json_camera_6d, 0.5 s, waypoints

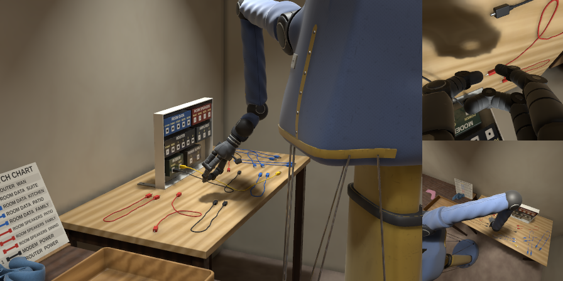R -24 152 2200, -62 78 10, -44 -24 -86, 0, tips 0 -29 171, 15 13 178, -15 -25 119. Base. Camera 1573, 0 -97 -23
{"arm": {"position": [-0.024, 0.152, 2.200], "rotation": [0.649, 0.578, -0.495, -0.442, -0.243, -0.863], "gripper": 0.000, "thumb": [0.000, -0.029, 0.171], "index": [0.015, 0.013, 0.178], "middle": [-0.015, -0.025, 0.119]}, "base": [0.000, 0.000, 0.000]}

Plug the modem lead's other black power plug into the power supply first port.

{"arm": {"position": [0.034, 0.123, 2.318], "rotation": [0.203, 0.650, -0.732, -0.800, -0.321, -0.507], "gripper": 0.001, "thumb": [0.000, -0.029, 0.170], "index": [0.015, 0.013, 0.178], "middle": [-0.015, -0.025, 0.119]}, "base": [0.000, 0.000, 0.000]}
